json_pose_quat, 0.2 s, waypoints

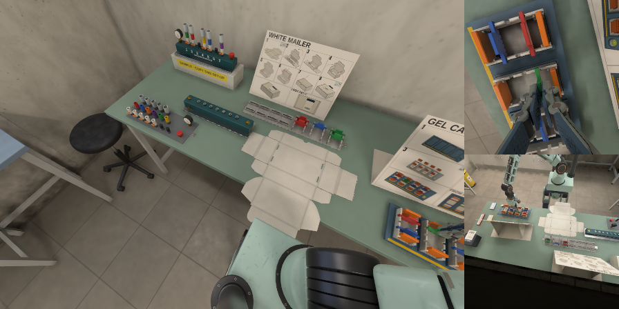R 388 -397 75, -1 1 -100, 100 -5 -1, 5. Base. Camera -21 168 703, 45 25 -86, 48 -88 0
{"arm": {"position": [0.388, -0.397, 0.075], "rotation": [0.006, -0.724, -0.689, 0.001], "gripper": 0.005}, "base": [0.000, 0.000, 0.000]}

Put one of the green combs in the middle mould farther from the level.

{"arm": {"position": [0.388, -0.397, 0.067], "rotation": [0.006, -0.724, -0.689, 0.000], "gripper": 0.000}}
